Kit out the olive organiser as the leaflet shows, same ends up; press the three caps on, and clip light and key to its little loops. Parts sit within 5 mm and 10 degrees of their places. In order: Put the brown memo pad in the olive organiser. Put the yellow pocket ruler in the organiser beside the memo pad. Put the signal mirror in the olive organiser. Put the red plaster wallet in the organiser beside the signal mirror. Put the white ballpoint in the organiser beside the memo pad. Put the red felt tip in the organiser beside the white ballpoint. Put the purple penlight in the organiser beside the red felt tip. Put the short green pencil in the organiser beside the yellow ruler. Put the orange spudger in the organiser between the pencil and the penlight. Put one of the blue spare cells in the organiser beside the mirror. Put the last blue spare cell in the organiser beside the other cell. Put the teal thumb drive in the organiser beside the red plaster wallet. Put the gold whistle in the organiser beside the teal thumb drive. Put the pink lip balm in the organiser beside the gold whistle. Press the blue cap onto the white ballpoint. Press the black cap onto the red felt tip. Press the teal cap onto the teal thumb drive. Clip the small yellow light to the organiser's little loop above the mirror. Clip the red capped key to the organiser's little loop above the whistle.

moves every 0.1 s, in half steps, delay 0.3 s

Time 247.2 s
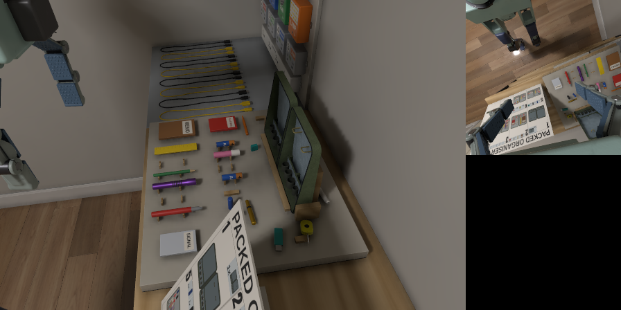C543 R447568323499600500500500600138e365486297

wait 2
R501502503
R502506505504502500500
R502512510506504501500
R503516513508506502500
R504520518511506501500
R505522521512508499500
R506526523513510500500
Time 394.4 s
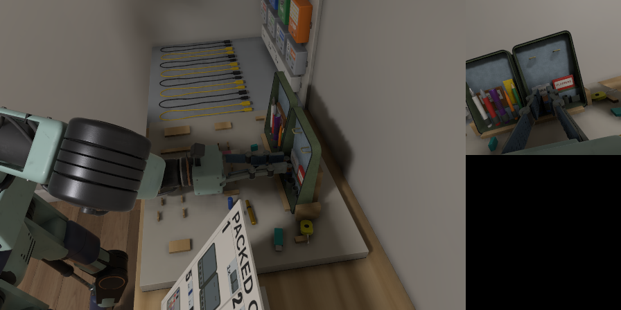C543 R520635379599505511511503401019e464568312

R499504467507510556500
R499506467508520555500
R499506467509526553500e463410504
R500506466509528553500
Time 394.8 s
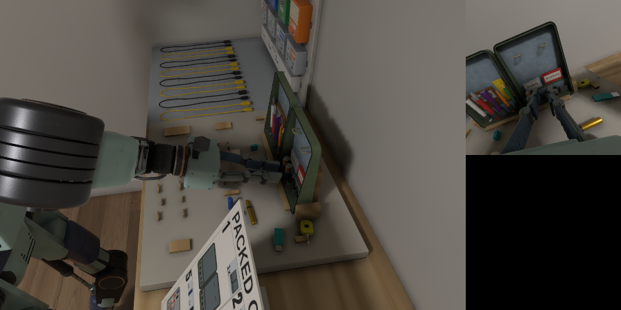C543 R518636374594534508505510401019e458556304

R498504464512528552500
R497506466514530549503
R498506464517532549500e479464505
R498504464519532550500e486486495
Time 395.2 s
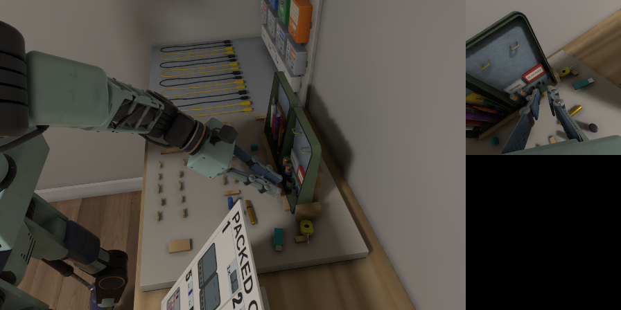C543 R518637365570571495478515404019e447532304

R496504463521532547500e493508483
R496504463522534545500e501528474
R495504465525536542500e506542470
R496504463524538539500e507548469
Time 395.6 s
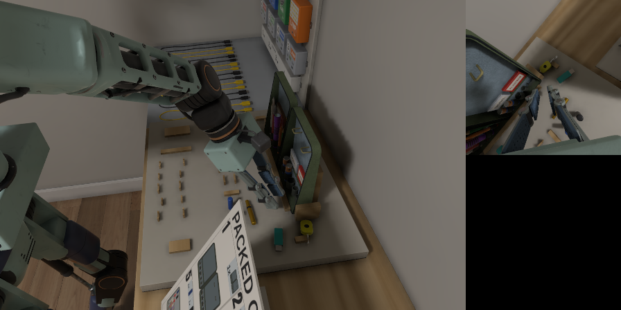C543 R518638359543590493453515413022e444528305

R498504462524540536500
R499504460525542534500
R500502461527546528500
R502500462523548523500
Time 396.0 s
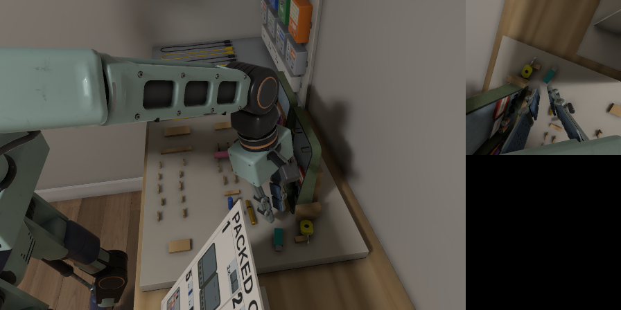C543 R518638351514599502428512432022e445536298

R504500459513552516500
R506502460503554510500
R505502465497552505500
R505504469492548501500e490482500
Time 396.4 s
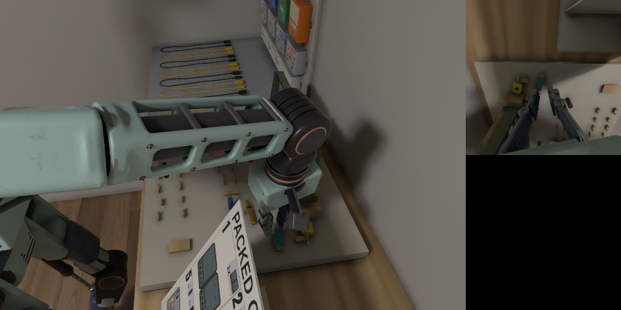C543 R519638341497598520405503469022e444545292

R503504482492536501500
R501504491494522501500
R502502497497510500500
R501504498498504499500
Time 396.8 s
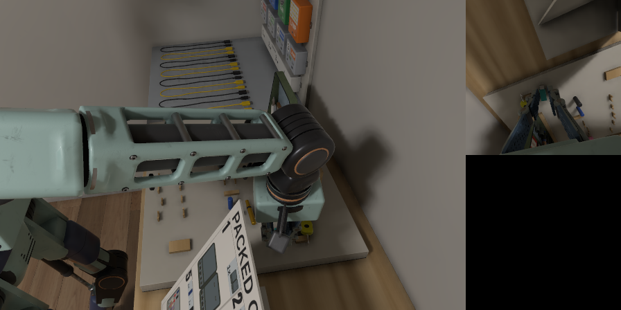C543 R519639335500599517400500501022e442543291

R501502498
hold
hold
hold
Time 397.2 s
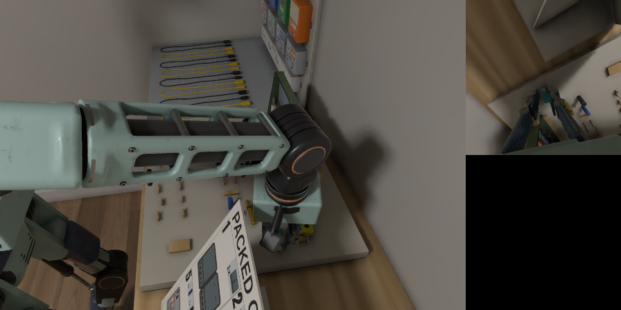C543 R520640334502599515400501509022e442541292

R500516500499500502500
R500530500
R502536501
R500532500
R501518498
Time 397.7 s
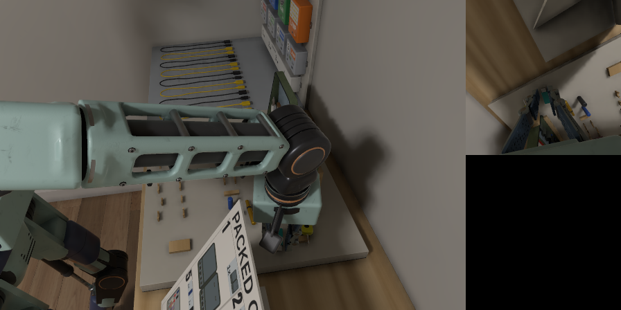C543 R520641334502599515400500508022e443542292

R500504500
R500504500500502500486
hold
hold
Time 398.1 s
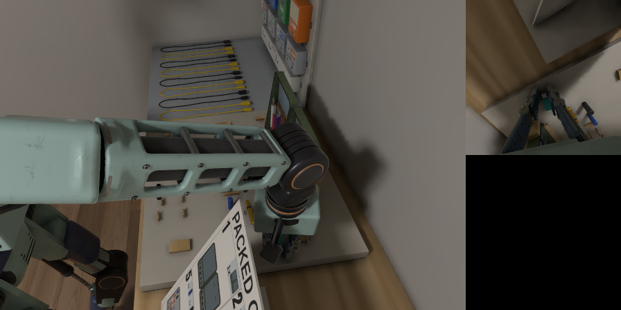C543 R520647334501599515400500509022e444544292

hold
hold
hold
hold
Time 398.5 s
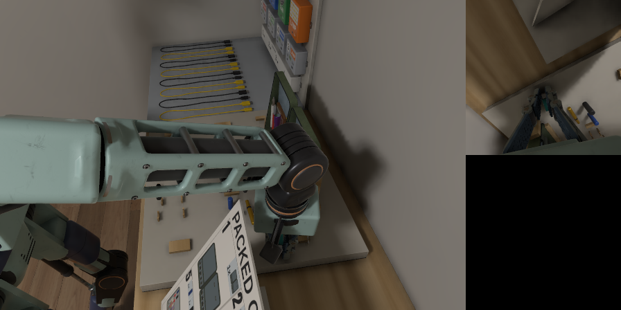C543 R520647334502599515400500509012e444544292

hold
R497488500499494502500
R497474505497486500500
R498464510491470499500
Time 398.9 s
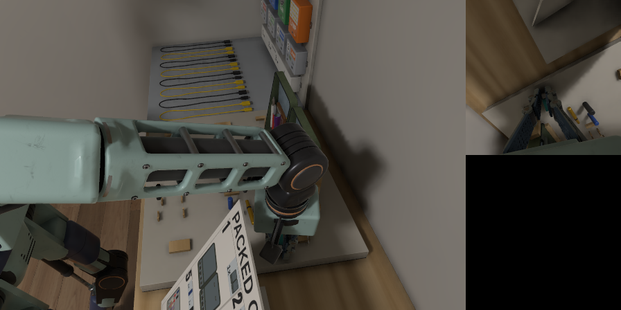C543 R520647334502599515400500509011e444544292

R494466515485456497500
R493468520481450492500e502472518
R494470523480448486500
R496472524479450481500
